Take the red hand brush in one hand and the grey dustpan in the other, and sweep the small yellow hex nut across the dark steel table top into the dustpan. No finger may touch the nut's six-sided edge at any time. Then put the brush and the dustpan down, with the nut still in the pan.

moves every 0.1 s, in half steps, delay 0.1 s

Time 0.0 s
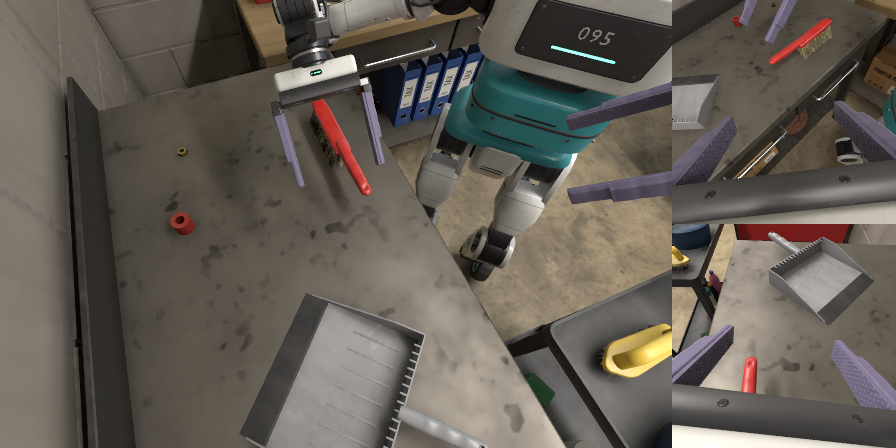C562 R505624338526563426404508473128e493628447 L586602330428566521529502596128e690606304

hold
Re496486512
Re491466527
Re489452532
Re490452533
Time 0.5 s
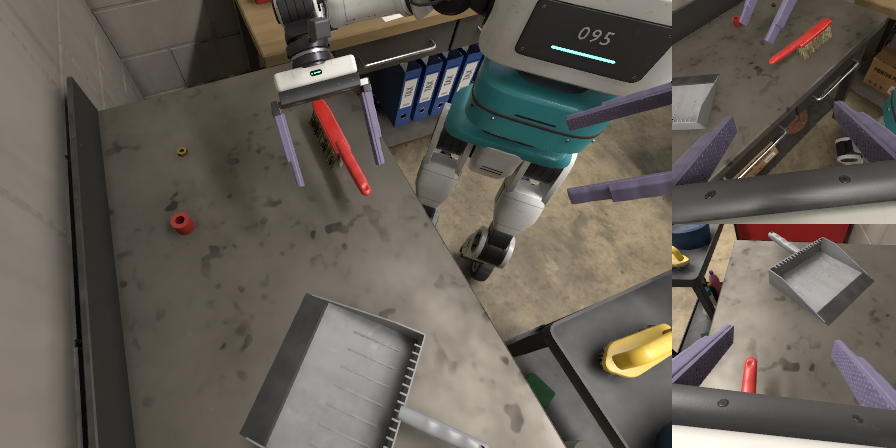C562 R505624338526563427404508473128e492622451 L586602330428566521529502596128e690606304

Re493454528
Re494456521
Re496464518
hold
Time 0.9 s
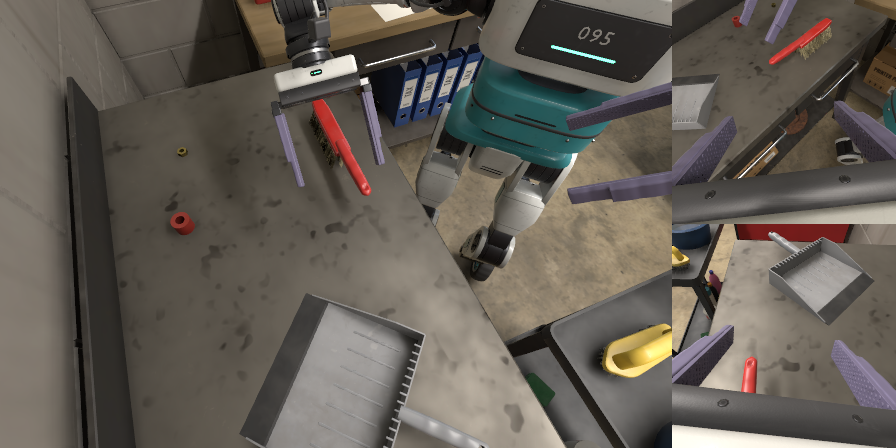C562 R505624338526563427404508473128e490615455 L586602330428566521529502596128e690606304

hold
hold
hold
R501502507500500500460 L494504495500500500460
R502506514499498502460 L486510488500500500460
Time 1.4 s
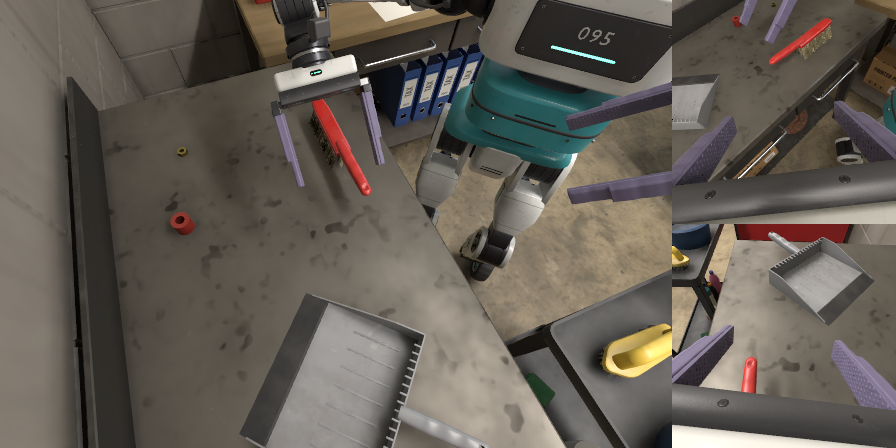C562 R505624338526563426404508473128e490612457 L586602330428566521529502596128e690606304

R503510526501498503460 L475516479500502500460
R506514537503496504460 L463522466502502501460
R509520549502494505462 L452532454501500503460
R510524561502494505500 L442538447501500503468
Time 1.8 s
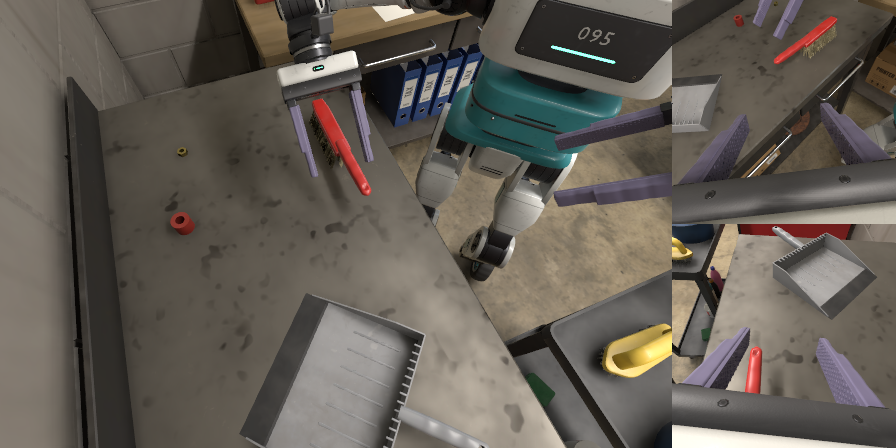C562 R506626345526563427405506471069e496623460 L579606324428566522530501595076e685609304

R510524565504494506500 L434542443501502503500
R509524563504494506500 L434544440
R509522554502494505500 L433542438499502502500
R507518544503494504500 L433542438501502503500
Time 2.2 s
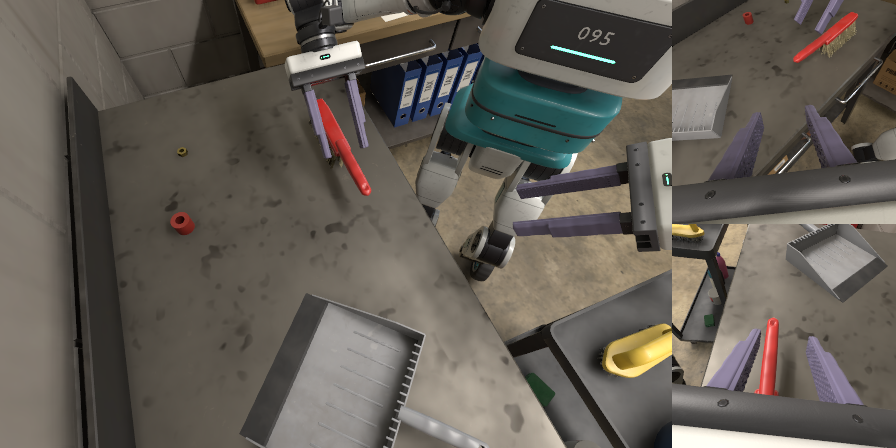C562 R508631357526565429405502467060e504632464 L567614313428565524531500595055e678613303

R505512529503496504500 L433542438
R503506517 L433542438501500503500
R501502507 L432542439
R501502503 L432542439498500504500
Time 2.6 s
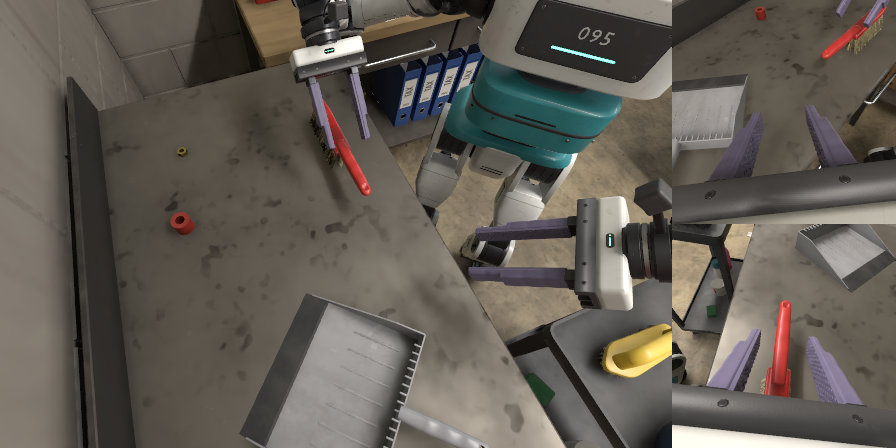C562 R509634364526566430406500465060e510636467 L552623300427564526533499594055e665615303

L434540440498500504500
R500500500 L438538440
L447532449499500502500
L455524460
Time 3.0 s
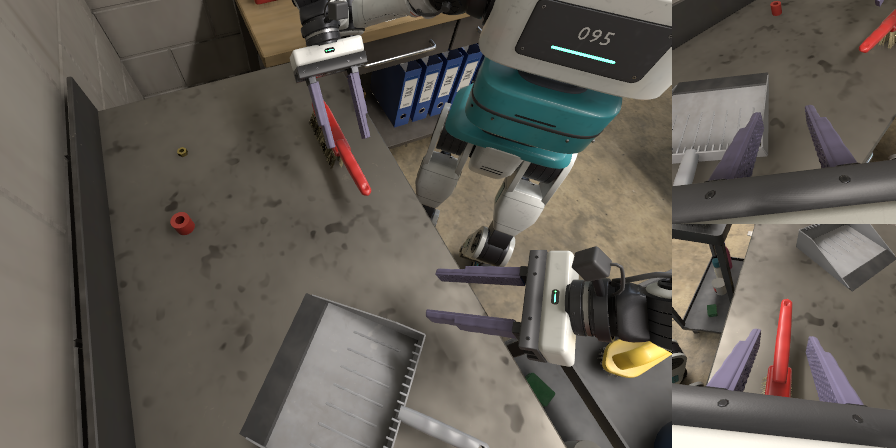C562 R509634365526567430406500465060e510636467 L538633287427563527535500594055e649613305

L469516471499500502500
L480508481
L492502489499498502500
hold
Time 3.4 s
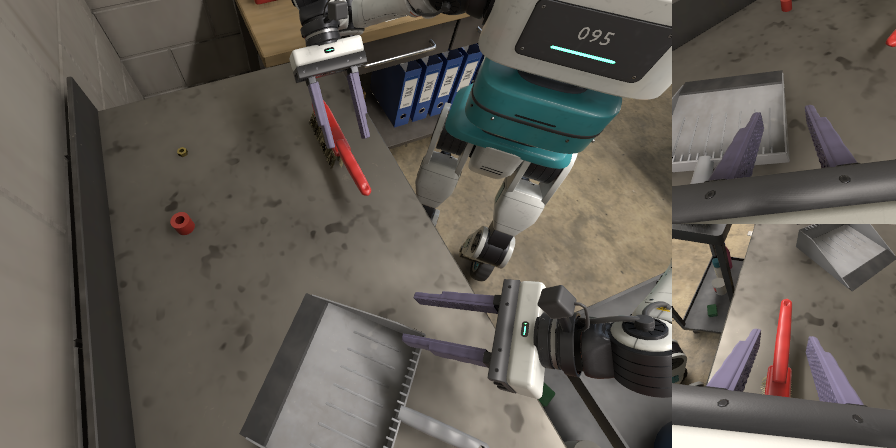C562 R509634365526567430406500465060e510636467 L531637281427562528536500593055e638608308

hold
hold
R502508496e500494504 L495508502
R504516493 L489516504
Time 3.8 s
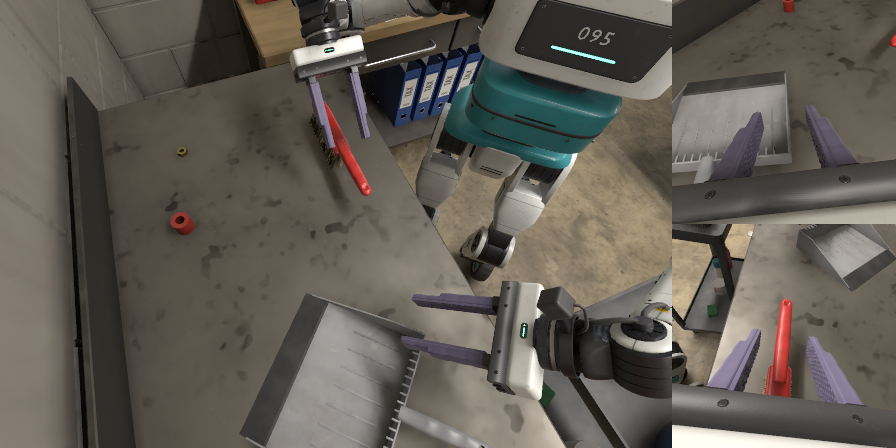C562 R509634365526567430406500465060e510636468 L531637280426561528535500594055e638609308

R504528487 L483528507
R507538481 L478538509
R507546477 L475546510
R508548475 L473546509
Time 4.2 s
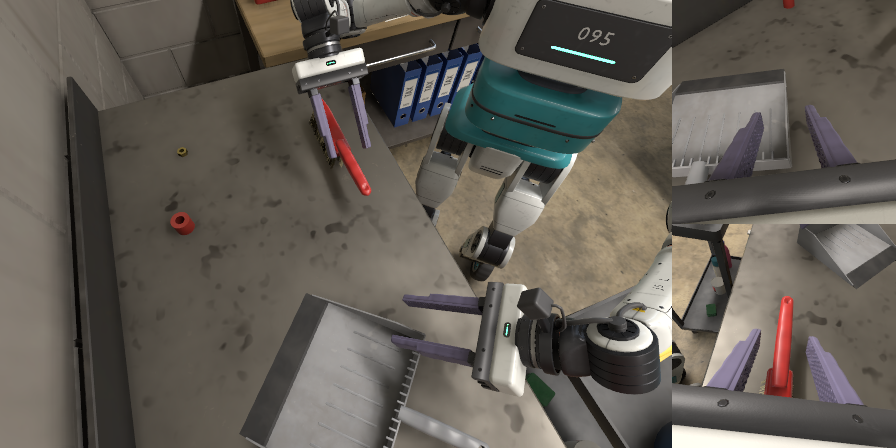C562 R510640362526567430406500465060e511637468 L527643282426561528535500594055e635610310

R508542479 L478540509
R505530485 L483528507
R504518491 L489518504
R503510495 L493512501
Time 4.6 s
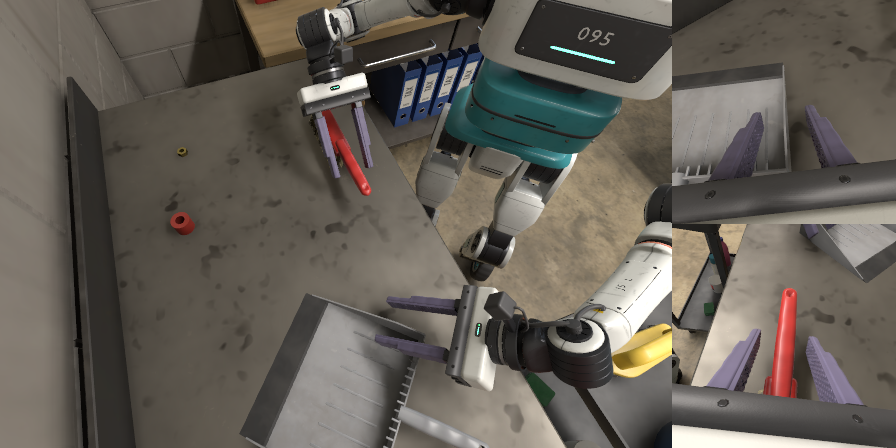C562 R512649357526567430406500465060e513639468 L522651284426561528535500594055e630612314

R501506498
hold
hold
R500500500500500500460 L500500500500500500460
R500500500500500500460 L500500500500500500460
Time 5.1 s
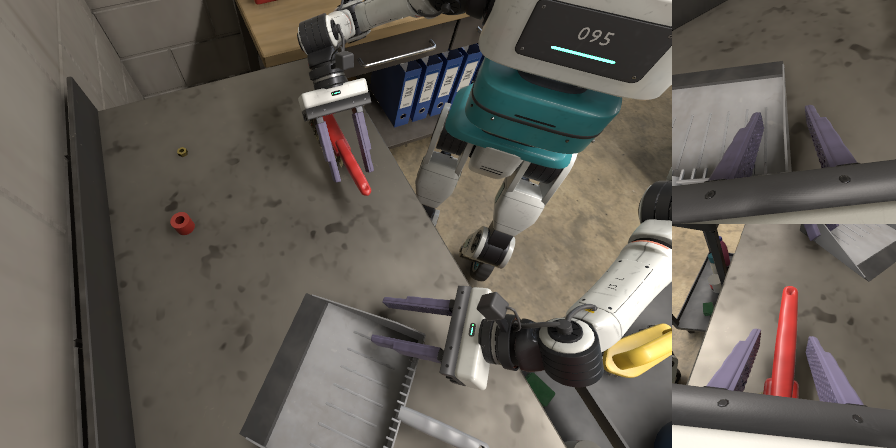C562 R512650356526567430406500465060e513639468 L522653284426561528535500594055e629612314

R500500500500500500460 L500500500500500500460
hold
R500500500500500500460 L500500500
R500500500500500500474
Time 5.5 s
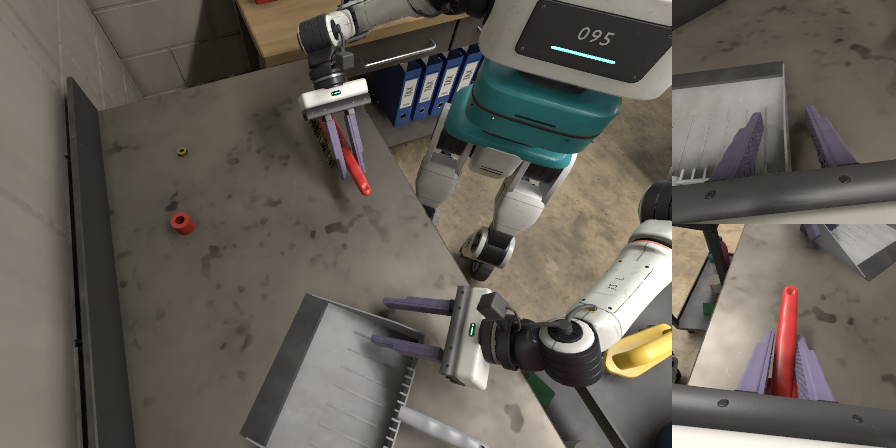C562 R512650356526567430406500465022e513639468 L522653284426561528535500594055e629612314

hold
hold
L500500500500500500460
L500500500500500500470
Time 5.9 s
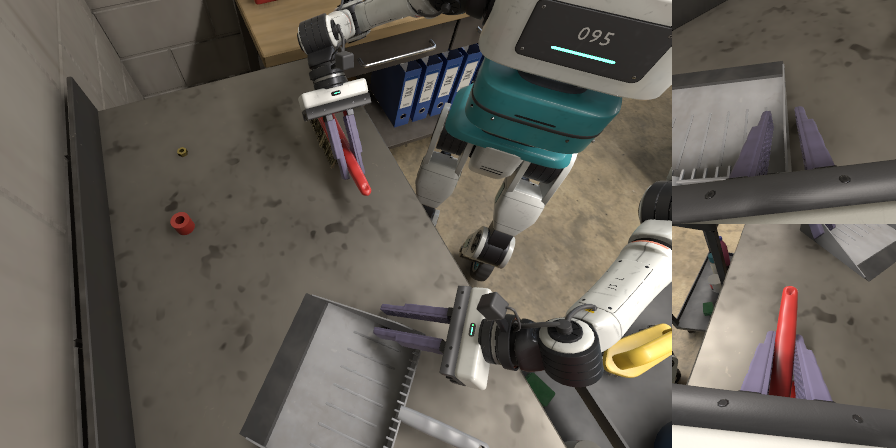C562 R512650356526567430406500465022e513639468 L522653284426561528535500594019e629612314

hold
hold
hold
hold
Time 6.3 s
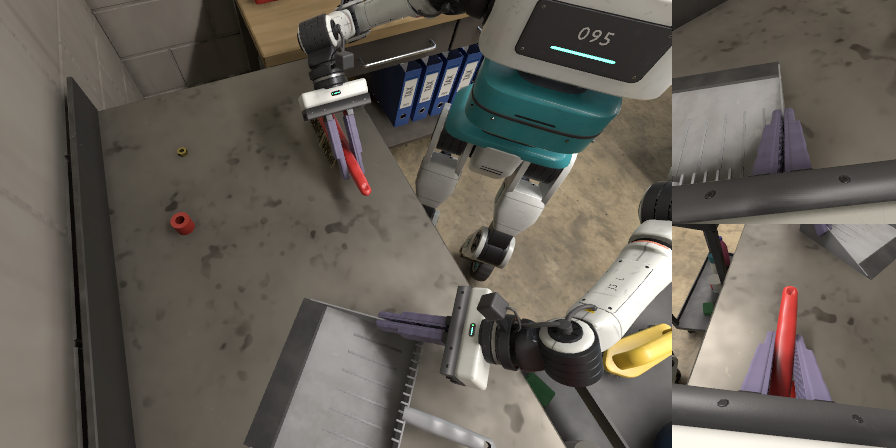C562 R512650356526567430406500465022e513639468 L522653284426561527535500594003e629612314

R500498500
R500492500 L500494504
R500482500 L500488509
R496466500 L497480519500496500500
R488458501 L495478529499490502500
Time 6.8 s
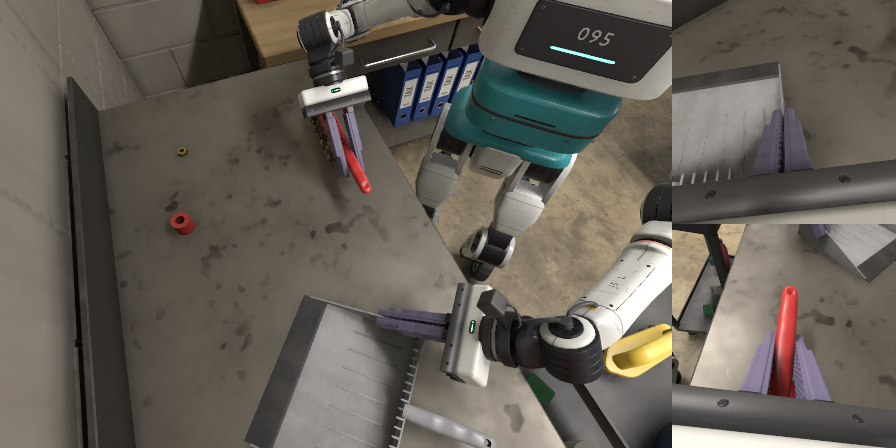C562 R512647356526566430406500465022e513639468 L522651285426562527534499594003e630612314

R471458499502502501500 L495480542499486502500
R453464497501506503500 L494486553499484502500
R429476494500508504500 L493498555499484502500
R415490491500510504500 L496510549499486502500e525534503
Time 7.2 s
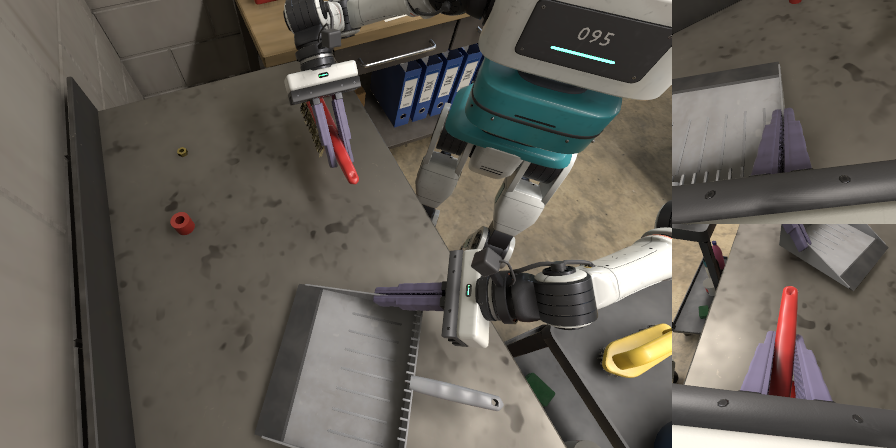C562 R502639356523567429405499468022e505634464 L520648296423562516520500598003e641620311

R406498491500512504500 L496516536499492502500e514528507
R403500492500514504500 L496514522
R403498492500514504500 L499512511499500502500
R404500491500512504500 L500510504499500502540
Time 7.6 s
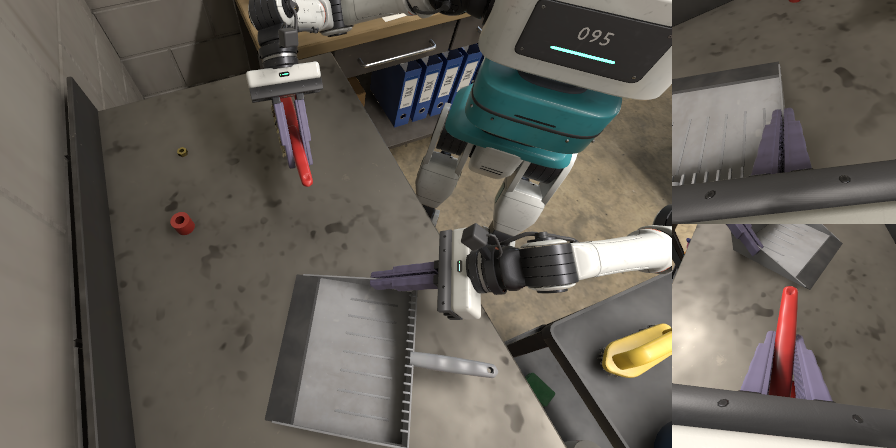C562 R483639354516566427403497476022e502631462 L519651301422562513517500599003e643624312

R403498492500512504500 L502506501500500500540
R405500493500512504500 L500502500500500500540
R405500493502514505500 L500502500500500500535
R403498492501514507500
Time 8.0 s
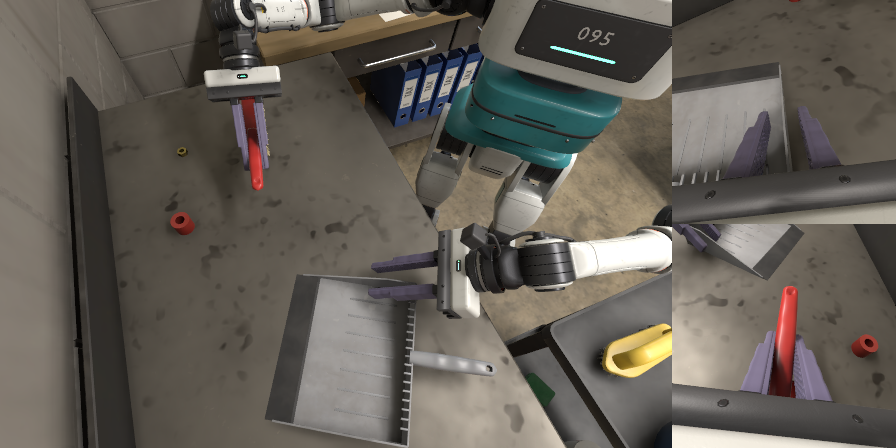C562 R463639352509566425402495483022e497626459 L519652302422561512516500599048e644625312

R403498492501512507500 L502500501
R403498492500512504500 L502496501
R404498491500514504500 L504488500
R406498491502514505500 L508480497
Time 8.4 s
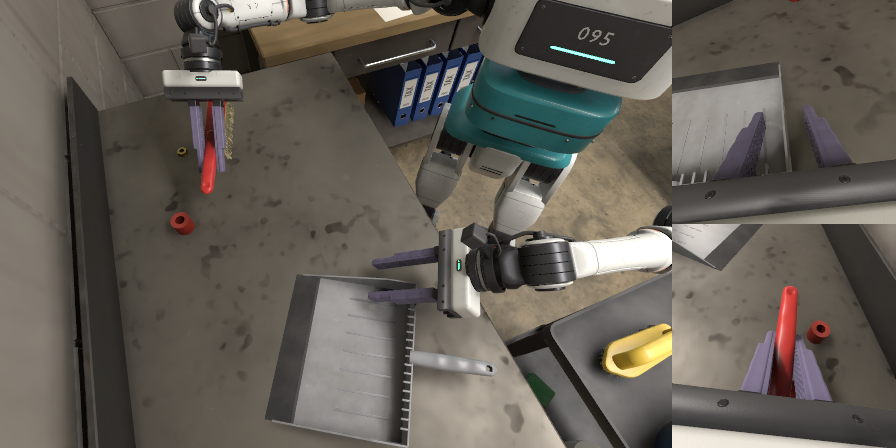C562 R439639350499566425401491493022e489615453 L520651302422561513516500599050e644625312

R417498492502512505500 L513472497
R426498497502510505500 L515466496
R428500498502510505500 L520462492500500500510
R427500495501510503500 L526458484
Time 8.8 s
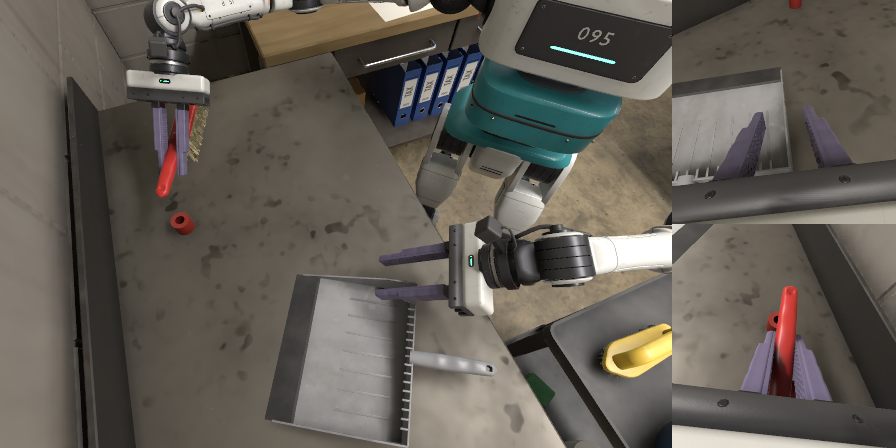C562 R424639349493566425401489500022e486608448 L523646301422561512516500599050e646623310

R426502492501510503500 L535458475
R436508490503508504500 L540466460
R448514492503508504500 L545478444
R467516495 L548490435
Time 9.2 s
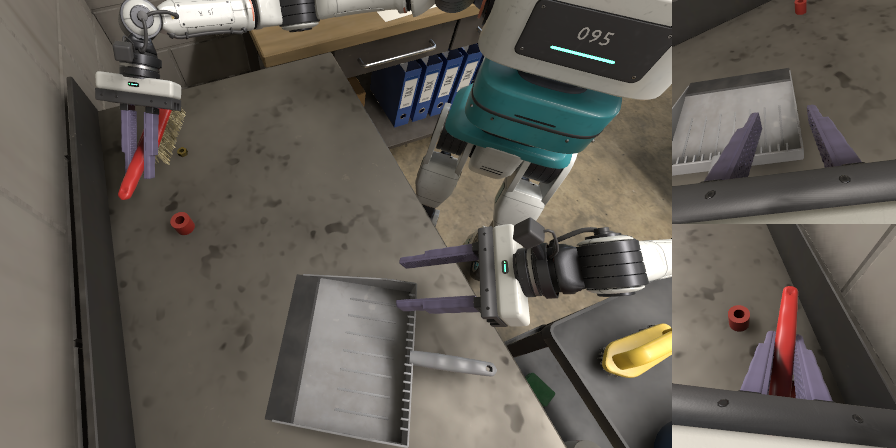C562 R408640348487566426401487506022e483609431 L532637292422561512516500599060e652618307

R486516497 L551498429502502501500
R496510500 L552500426501500503500
L552500426
R503500499502500501500 L546502434
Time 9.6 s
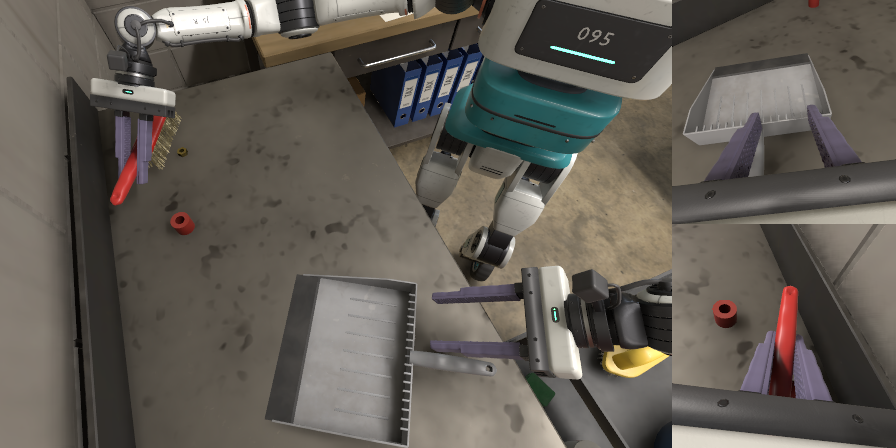C562 R405643348485566426401487507022e483610429 L543637276421560513516500599060e658617305

L537500443
R500498500 L528502458500500500500
L518500473
L509500487
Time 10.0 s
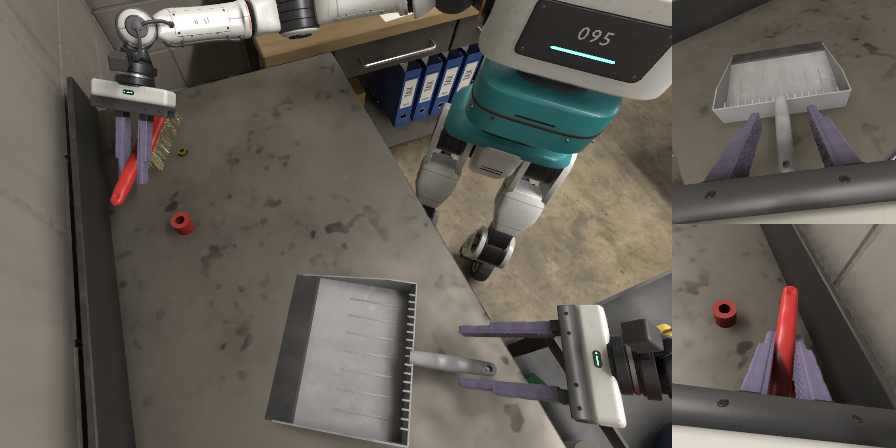C562 R405643348485566426401486507022e483610429 L549637267421560513516500599060e658615304

hold
hold
L497508501
L490516502
L482528505
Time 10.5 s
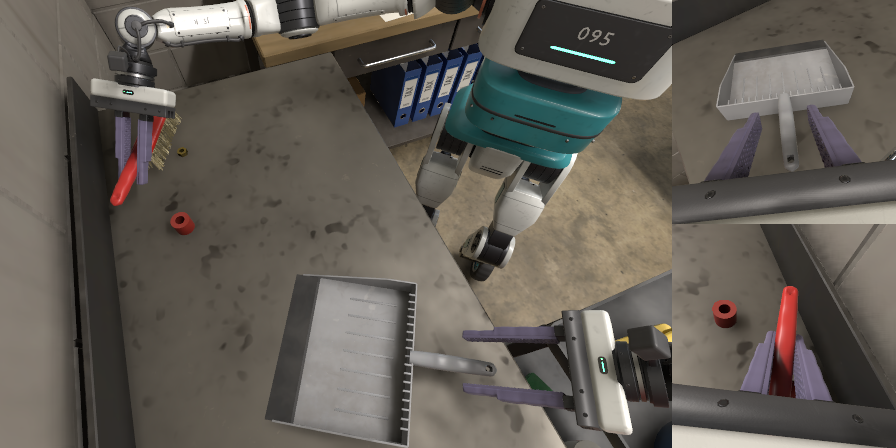C562 R406643347485566426401486507022e483610429 L549638266421560513516500599060e658615304

L476538504
L471544505
L471546505
L476538504
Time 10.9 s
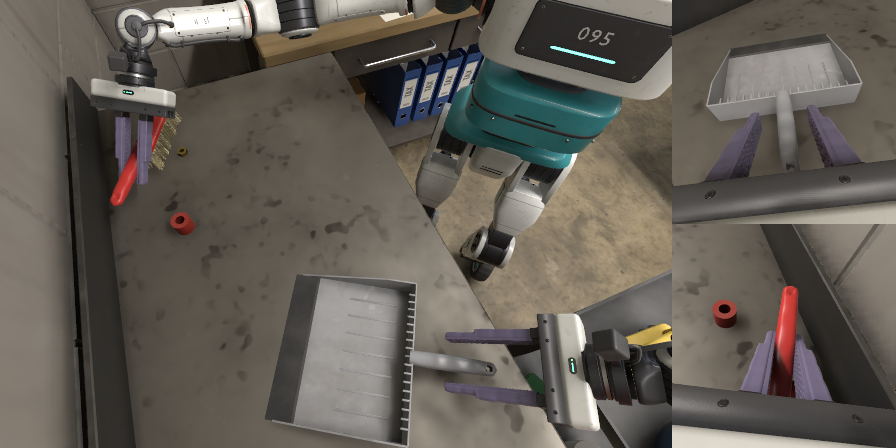C562 R406643347485566426401486507022e483610429 L544645267421560513516500599060e654617306

L481530502
L487520503
L492512503
R502498501
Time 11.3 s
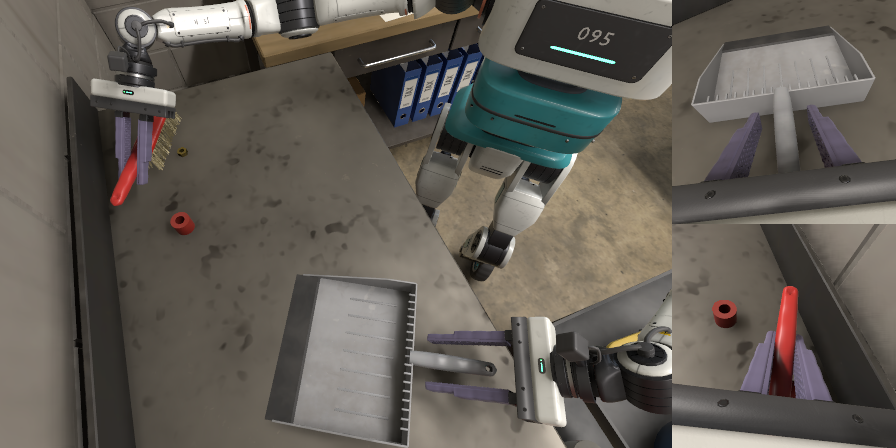C562 R406643347485566426401486507022e483610429 L540652268421560513516500599060e650619307

hold
L501500498500500500460
L501500498500500500460
L500498500500500500460
